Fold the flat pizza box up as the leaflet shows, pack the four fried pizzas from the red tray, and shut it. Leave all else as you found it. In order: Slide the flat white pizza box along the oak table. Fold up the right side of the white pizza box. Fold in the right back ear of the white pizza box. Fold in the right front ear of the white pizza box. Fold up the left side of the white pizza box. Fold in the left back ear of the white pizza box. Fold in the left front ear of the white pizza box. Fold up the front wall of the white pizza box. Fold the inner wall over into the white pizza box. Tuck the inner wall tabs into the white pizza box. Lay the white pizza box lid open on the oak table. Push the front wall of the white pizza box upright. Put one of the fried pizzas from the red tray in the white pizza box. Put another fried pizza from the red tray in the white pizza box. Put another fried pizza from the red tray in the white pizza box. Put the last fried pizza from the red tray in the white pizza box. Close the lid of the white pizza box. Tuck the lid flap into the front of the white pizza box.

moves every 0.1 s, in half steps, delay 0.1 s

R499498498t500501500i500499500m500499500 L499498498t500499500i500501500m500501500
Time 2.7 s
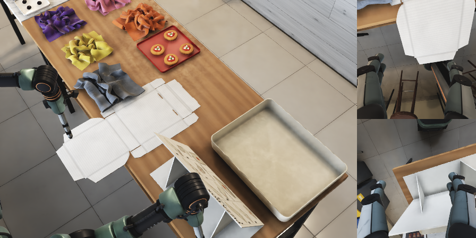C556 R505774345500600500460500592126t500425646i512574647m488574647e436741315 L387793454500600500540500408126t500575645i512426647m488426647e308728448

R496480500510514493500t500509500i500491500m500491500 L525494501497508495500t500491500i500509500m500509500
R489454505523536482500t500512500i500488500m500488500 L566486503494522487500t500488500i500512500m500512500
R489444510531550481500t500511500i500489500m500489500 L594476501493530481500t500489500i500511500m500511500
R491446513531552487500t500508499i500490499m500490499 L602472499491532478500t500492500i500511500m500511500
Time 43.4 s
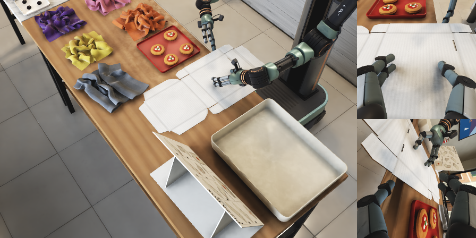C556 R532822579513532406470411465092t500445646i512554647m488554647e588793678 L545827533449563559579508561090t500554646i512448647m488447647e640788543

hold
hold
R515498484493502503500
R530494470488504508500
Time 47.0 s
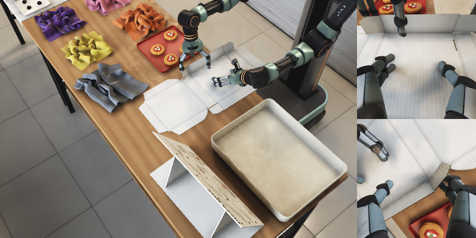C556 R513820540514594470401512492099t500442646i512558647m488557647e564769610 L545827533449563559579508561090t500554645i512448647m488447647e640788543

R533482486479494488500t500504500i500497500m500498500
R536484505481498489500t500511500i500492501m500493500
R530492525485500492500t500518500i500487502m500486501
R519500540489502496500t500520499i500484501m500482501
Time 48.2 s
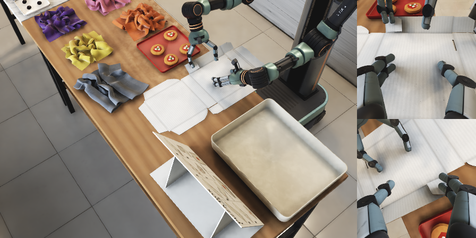C556 R523819549522586454403515482093t500445645i512554647m488555646e571783624 L545827533449563559579507560090t500554646i512448647m488447647e640787542

R497502499
Rm500503500
R498498501498498501500
R497492504498496505500t500501500i500499500m500501500 Lm500499500
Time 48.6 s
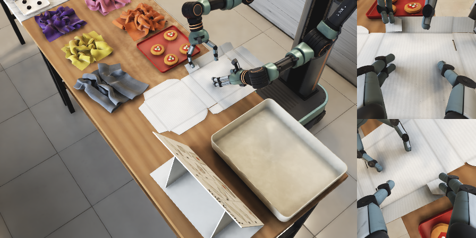C556 R523819549522586453403515482093t500445645i512554647m488556646e571783624 L545827533449563559579508560090t500554646i512448647m488447647e640788542

R503476514491486518500m500499500 Lt500497500
R512458530482472531500t500501500m500498500
R524460553476468538500t500503500i500497500m500497500
R534472570472468543500t500509501i500493501m500493501
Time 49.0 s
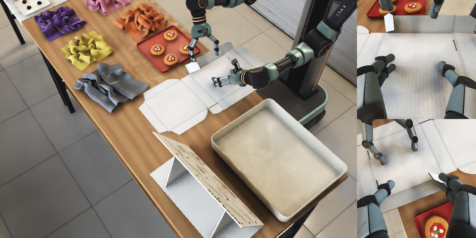C556 R525812556513583446407491465091t500446645i512553647m488555646e578790632 L545827533449563559579508560090t500554645i512448647m488447646e640788543

R538488579468468544500t500515500i500489500m500488501
R535502581467468543500t500498500i500502500m500498500
R535518572467468538500
R537528562468468535500 Lt500497501
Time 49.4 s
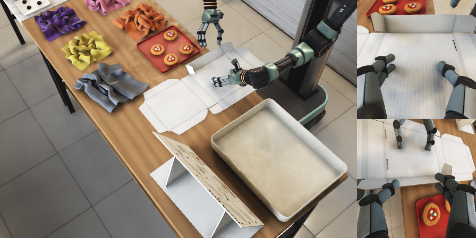C556 R533810571502572431424457452079t500453646i512548647m488549647e587796653 L545827533449563559579508560090t500554645i512448647m488447646e640788543

R545534534473470531500
R554536501482476527500i500501500
R546518476493484521500m500501500
R534496464503490514500
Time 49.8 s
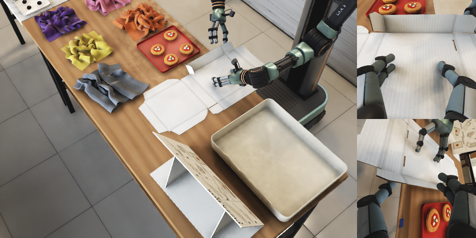C556 R544817575502560420448432448088t500446646i512552647m488551646e602797672 L545827533449563559579508560090t500554645i512448647m488447646e640788542

R522484458507492510500
R516482455508494507500
R502484454506494504500t500501500 Lt500497502m500500501
R488486457505496502500
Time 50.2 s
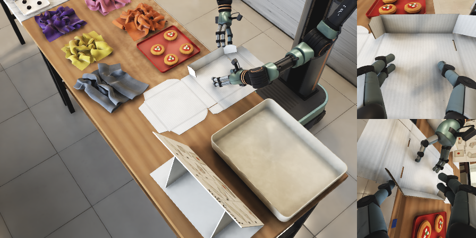C556 R548813566502564423455432442090t500445645i512552647m488552646e608799655 L545827533449563559579508560090t500554645i512448647m488447647e640788543

R472492465504498500500t500502500
R461496474
R451502486503500496500t500503500
R447506497502502495500 Lt500498501
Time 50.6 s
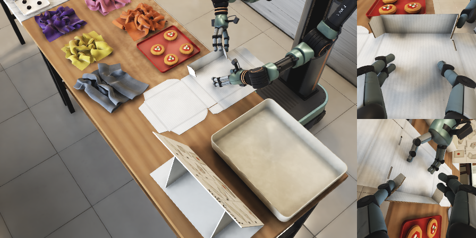C556 R541812561503566425456434440089t500446645i512552647m488552646e599798649 L545827533449563559579508560090t500554646i512448647m488447647e640787542

R453514507501502493500
R455520513501502493500 Lt500498500m500500499
R468516511503502496500
R483510506504502498500
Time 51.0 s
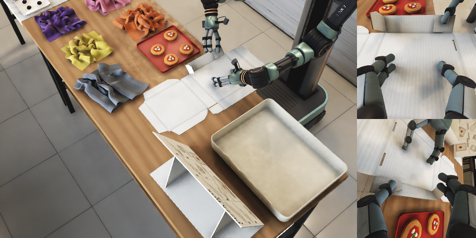C556 R533814562505566425452436440087t500448645i512552647m488552646e591797652 L545827533449563559579507560090t500554646i512448647m488447647e640787542

R495500503504502500500
R499490503t500499500
R495480513 Lm500500501
R489478528502500499500t500498500
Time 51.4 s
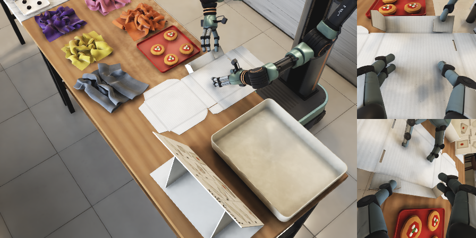C556 R531812564505568427451438439087t500448645i512552647m488552646e588797653 L544827533449563559580507560090t500555645i512448647m488447646e639787542

R484498532
R484524528501500497500t500498500
R496532506t500499500
R512524483
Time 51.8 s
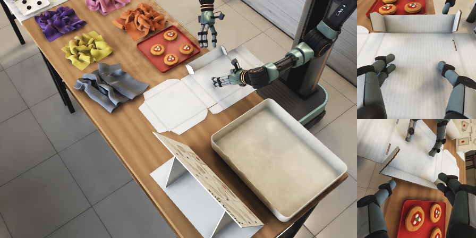C556 R529814570505569427450439438088t500447645i512552647m488552646e585796659 L545827533449563559579508560090t500554645i512448647m488447646e640787542

R520504468502502499500
R522486463
R514470473501500497500
R505462487501500497500
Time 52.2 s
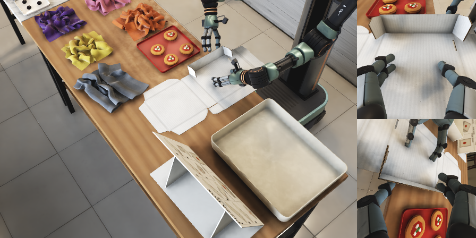C556 R534814564505569428449439438090t500446645i512552647m488552646e590797653 L545827533449563559579508560090t500554645i512448647m488447646e640787542

R499468494 Lt500497501
R498480496t500502500
R499490498
Rt500501500
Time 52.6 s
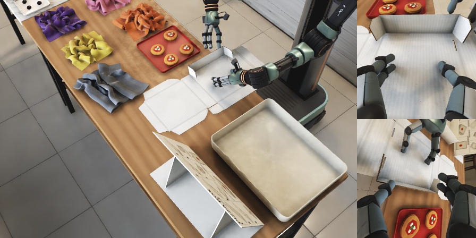C556 R534808563506569428449440438088t500447645i512552647m488552646e589797649 L545827533449563559579508560090t500554645i512448647m488447646e640788542

Lm500499501
hold
hold
hold
hold
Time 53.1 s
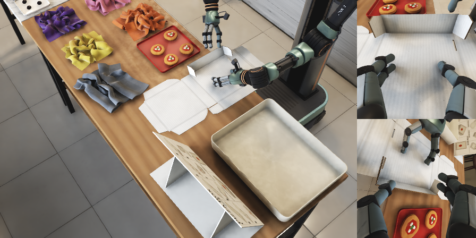C556 R534807563506569428449440438088t500447645i512552647m488552646e589797649 L545827533449563559579508561090t500554645i512448647m488447647e640788543

R497504499
hold
hold
R497488499 L504518503
R497478495501500497500 L504502500495500498500
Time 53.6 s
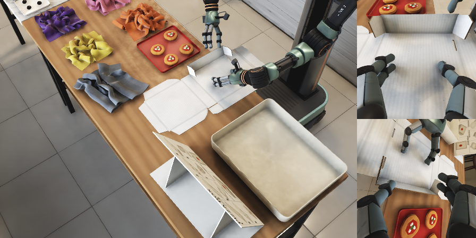C556 R534808563506569428449440438088t500447645i512552647m488552646e589797650 L545827533449563559579508561090t500554645i512448647m488447647e640788543

R499484480504502489500 L511478490495500503500
R502500463505506478500t500499500 L527456478493502508500
R505520442508510463500 L558454468483504524500t500501500m500501500
R510536424511512450500 L584468457473506540500t500503499i500499500m500500499
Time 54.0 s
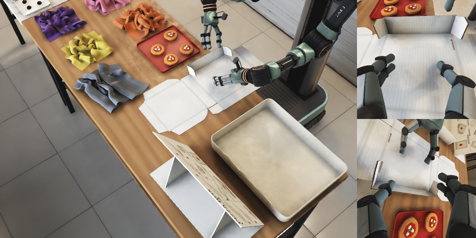C556 R533806557512570430440449438088t500447645i512552647m488552646e585794640 L548821529447564556580513559088t500552646i512448647m488446647e647791543

R517548425510512448500 L595478454470510548500
R522556436510510453500m500501500 L592482451470510548500
R526558452509510458500 L586488447472510547500
R525554465506510466500 L580494446471510545500t500501500i500499500
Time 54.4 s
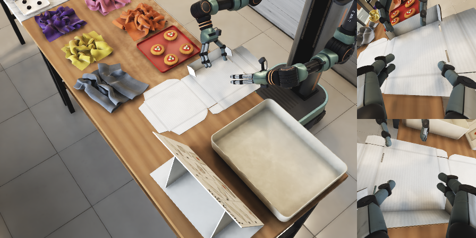C556 R537816543531568434423477440089t500446645i512552647m488552646e581790630 L565817520432556547573548549091t500554645i512447647m488446647e669795539

R515546481504506480500 L568510456471510545500
R505536496 L550524471471508545500t500501500i500498500m500499500
R500528504 L526532494473506540500t500501500
R500522504499500503500 L505530515475506530500
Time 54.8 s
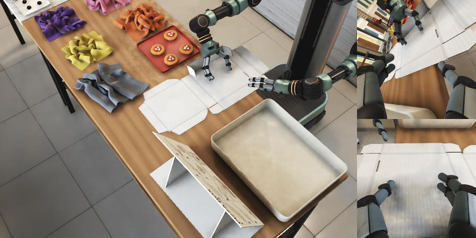C556 R540827537540564434418492443089t500446645i512552647m488552646e579788626 L580819510418538542552581527092t500555645i512446647m488446646e693792533

R500528504 L497520517484504517500
R500536504 L498508505494502505500
R501538506t500500501
L496502497500500500500
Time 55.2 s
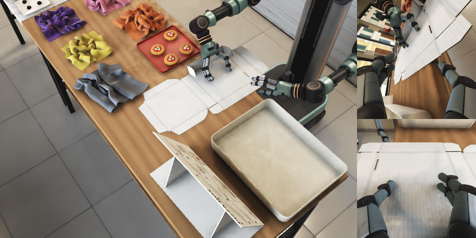C556 R540827537540563433418492444090t500445645i512552647m488552646e578787626 L581822512414533540542589518093t500556646i512445647m488446646e693793536

Rt500501501m500502501
Rt500501501
hold
Rm500503501
L495502498
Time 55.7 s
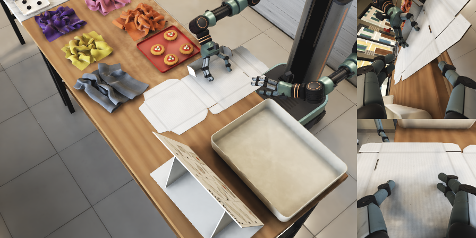C556 R540827537540562433418492444090t500445645i512552647m488552646e578787626 L581822512414533540542589518093t500556646i512445647m488446646e693793536

Rt500501501 L492504497
Rm500503501 L491504495
hold
hold
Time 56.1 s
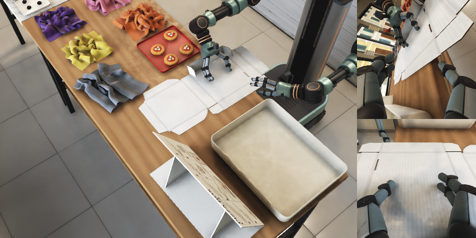C556 R540827537540562433418492444089t500446645i512552647m488552647e578787626 L580823512414533540542589518093t500556646i512445647m488446646e692793536

Rt500502502m500504501
hold
Rt500502501 L493500508501500502500i500501500
Rm500504500 L484498528500500509500
L481488534498498514500
Rm500505500 L487470524499498512500
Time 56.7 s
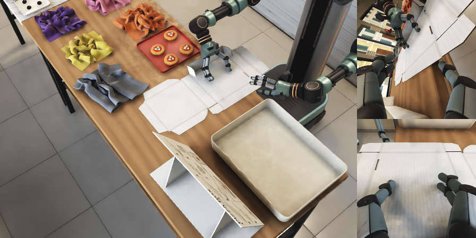C556 R540827538540562433418492444089t500446646i512552647m488552647e578787626 L578822516413529540538591517093t500556646i512446647m488446646e691795541

L491458513499500507500t500499500
Rt500501500 L487456515500498504500
Rm500505500 L480460523502496504500t500494501
L468466531505494502500t500490501
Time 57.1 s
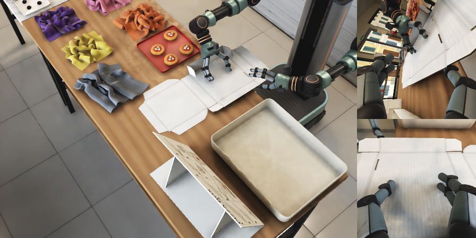C556 R540827537540563433418492444089t500446646i512552647m488552647e578788626 L577815519411525538533593516100t500563644i512446647m488446646e693795542

L461480534513492498500t500489502i500499500
Rm500505500 L458498532521486497500t500489502
L462506523522486496500t500488502
L474504515t500488502
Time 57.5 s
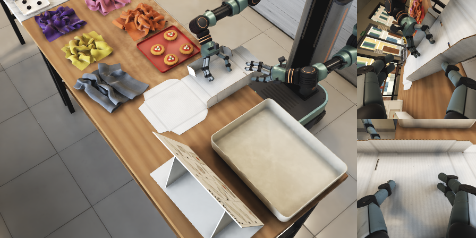C556 R540827538540563433418492443089t500446645i512552647m488553647e578787626 L571811525409524533533591525094t500557645i512445647m488446646e688797551

Rm500505500 L486504503
L491502491506496499500t500499500
L488496475509492491500t500502500
R500538504 L480486454514482478500t500504500
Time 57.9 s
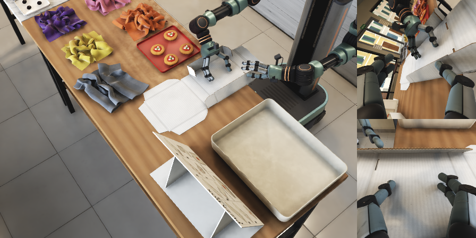C556 R540827538540562433418492444089t500447645i512552647m488553647e578787626 L569811525408524532534589530085t500548646i512445647m488446646e687797552

Rt500500501 L468478449517476465500t500506500m500499500
L458476460514472455500t500506500
L449480469511468450500t500506499i500499499
L448494470511464446500t500506499i500499500m500499500
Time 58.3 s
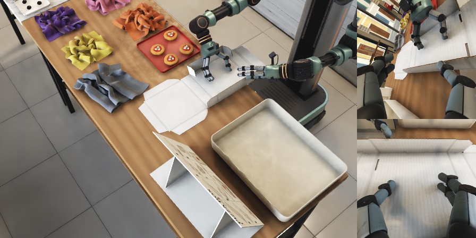C556 R540827538540563433418492443089t500446645i512552647m488553647e578787626 L563806516414547519550573546092t500554646i512445647m488445646e672798549

L451508468512466447500t500503499i500499500
L451514464514466446500t500501500i500499500m500499500
Rt500500501 L450518462514466446500i500499500m500499500
L449520460515466448500
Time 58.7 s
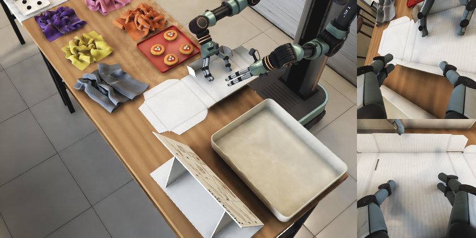C556 R540827538540562433418492443089t500446645i512552647m488552647e578787626 L553808509435576506559546567097t500558645i512444647m488444647e646792549

L451524459516462450500i500499500m500499500
Rm500506500 L457528467513460454500m500499500
L464532477513458458500
Rm500507500 L472540487513460463500m500499500
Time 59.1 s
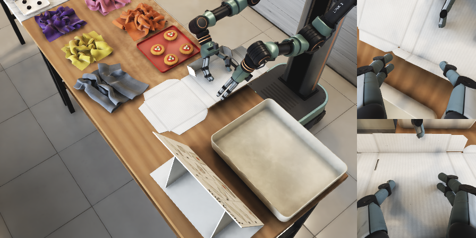C556 R540827537540562433418492443089t500446646i512552647m488552647e578787626 L544814502465594501548517586097t500558645i512443647m488444647e626778541

L479544497516466470500
L485542510520480481500
Rm500508500 L485530516523494498500
L483504524528512511500
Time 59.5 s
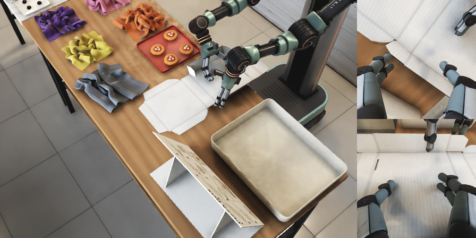C556 R540827537540562433418492443090t500446646i512552647m488552647e578787626 L541821502483598507531499595098t500558645i512443647m488443647e619769536

Rt500501500m500508499 L480482527529520519500
L480476532524516522500i500501500
Rt500501500m500508499 L486478536521510521500t500498500i500502500m500501500
Rm500509500 L505484533517504516500t500494501i500505501m500504501
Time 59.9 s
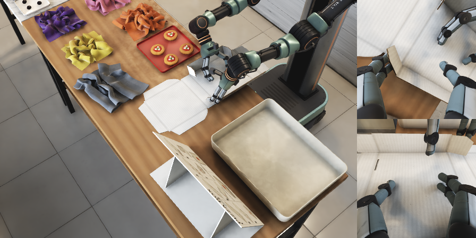C556 R540827537540562433418492443090t500446645i512552647m488552646e578787626 L537819509474593527542485590099t500558645i512442646m488443647e620768533

L525490524513500514500t500489501i500509501m500509501
L537498513509498509500t500483500i500513501m500515501
L545506501504498505500t500485500i500511501m500515501
Rt500501501 L542516491501500502500t500508499i500496499m500498499
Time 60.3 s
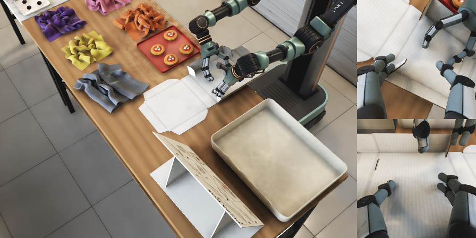C556 R540827537540562433418492443089t500446645i512552647m488552646e578787626 L541816514464586536544481588081t500547646i512450647m488448647e627777536

L534522483499502503500m500492499
L521518488496504502500m500489499
L509512491496506502500m500492499
Rt500501501m500509500 Li500498500m500494499
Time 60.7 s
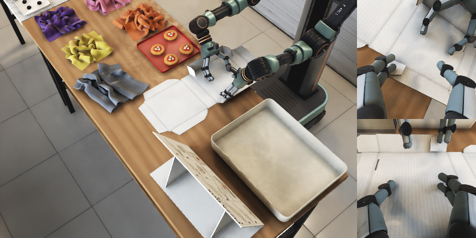C556 R540827538540562433418492443089t500446645i512552647m488553646e578787626 L549819513463586536546483587089t500554646i512448647m488448647e634782536

hold
L498504496m500495499
Lm500496499
Rt500500501
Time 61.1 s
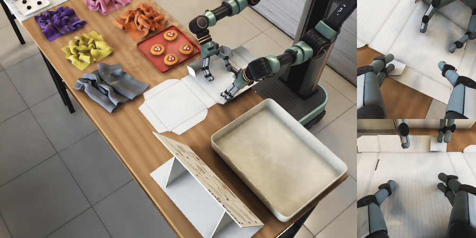C556 R540827538540562433418492443089t500447645i512552647m488553647e578787626 L549819512463586536548484586093t500555645i512446647m488445646e635782536

hold
L498502496498500501500m500498500
L500498496496502502500
L507486497493510508500t500499500i500501500m500502500
